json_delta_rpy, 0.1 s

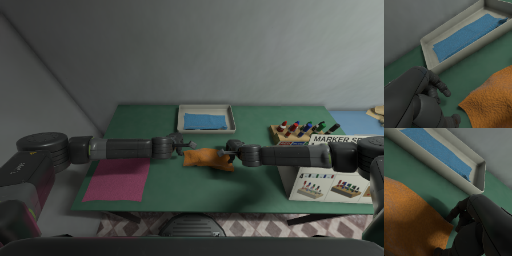R 414 -181 15, -1 7 -100, 100 0 -1, 33, tips 15 13 125, 15 78 125, 7 43 73, -9 40 65, -21 39 58. L 426 51 54, 0 -17 -99, -100 4 -1, 20, tips 15 -22 124, 15 -71 125, 6 -44 74, -10 -40 66, -21 -39 60. Base. Head 0 52. Camera 66 0 678, 62 0 -79, 0 -100 0

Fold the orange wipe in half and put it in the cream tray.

{"right": {"grip": 0.00, "thumb": {"thumb_x": 0.4, "thumb_y": 4.7, "thumb_z": -1.1}, "index": {"index_x": 0.8, "index_y": -4.2, "index_z": -0.9}, "middle": {"middle_x": 0.0, "middle_y": 0.1, "middle_z": -1.4}, "ring": {"ring_x": -0.5, "ring_y": -0.2, "ring_z": -1.3}, "little": {"little_x": 1.0, "little_y": 0.0, "little_z": -1.3}}}
